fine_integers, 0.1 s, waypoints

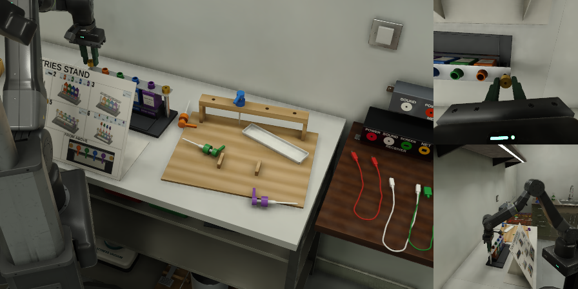R 601 -201 996, 0 0 -100, 52 85 0, 25. Base. Camera -1065 -189 2095, 71 -19 -67, -25 -97 1
60110,-20127,99567,8568,30224,-29,2528,0,0,0

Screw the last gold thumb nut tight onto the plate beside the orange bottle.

60036,-20187,99389,8603,30204,-22,2153,-7,-29,-8
